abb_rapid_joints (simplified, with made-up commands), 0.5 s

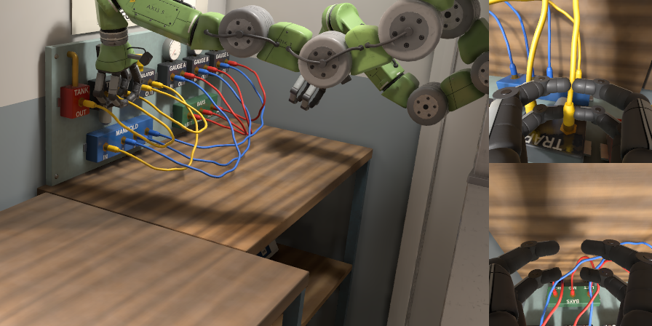R joints 0 -46 86 90 59 -147 -31, 431 -199 139, 31 0 -95, 0 100 0, 23, tips 19 -19 131, 18 19 131, -18 19 130, -18 -19 131. L joints 9 62 27 15 61 -133 -47, 695 249 177, 0 -20 -98, 0 98 -20, 0, tips 18 8 129, 18 -7 129, -18 -13 129, -18 10 128. Torso joints 696. Base. Camera -222 1524 589, 40 -86 -32, -89 -45 9
T_ROB_R: MoveAbsJ [0.4,-45.9,86.2,89.8,59.3,-146.9,-30.9], v10, fine, tool0;
T_ROB_R: g_MoveTo 22.6;
T_ROB_R: Set_thumb [18.6,-19.2,130.8];
T_ROB_R: Set_index [18.4,19.5,130.5];
T_ROB_R: Set_middle [-18.4,18.7,130.3];
T_ROB_R: Set_ring [-18.4,-19.2,131.0];
T_ROB_L: MoveAbsJ [9.5,62.1,27.0,14.7,61.3,-133.4,-47.3], v10, fine, tool0;
T_ROB_L: g_MoveTo 0.0;
T_ROB_L: Set_thumb [17.9,8.4,129.2];
T_ROB_L: Set_index [18.4,-7.4,129.1];
T_ROB_L: Set_middle [-18.4,-12.9,128.5];
T_ROB_L: Set_ring [-18.4,10.2,127.6];
Set_torso [695.5];
Set_base [0.0,0.0,0.0];

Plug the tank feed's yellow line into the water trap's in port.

T_ROB_R: MoveAbsJ [0.4,-45.8,86.2,89.6,59.3,-146.9,-30.9], v10, fine, tool0;
T_ROB_R: g_MoveTo 22.9;
T_ROB_R: Set_thumb [18.8,-20.0,130.7];
T_ROB_R: Set_index [18.4,20.0,130.4];
T_ROB_R: Set_middle [-18.4,18.6,130.3];
T_ROB_R: Set_ring [-18.4,-19.1,131.1];
T_ROB_L: MoveAbsJ [9.4,65.6,22.5,14.5,60.3,-132.0,-48.3], v40, fine, tool0;
T_ROB_L: Set_thumb [18.3,-9.8,114.7];
T_ROB_L: Set_index [18.4,19.5,106.8];
T_ROB_L: Set_middle [-18.4,14.2,108.6];
T_ROB_L: Set_ring [-18.4,-15.1,109.1];
Set_base [-0.3,0.0,0.0];
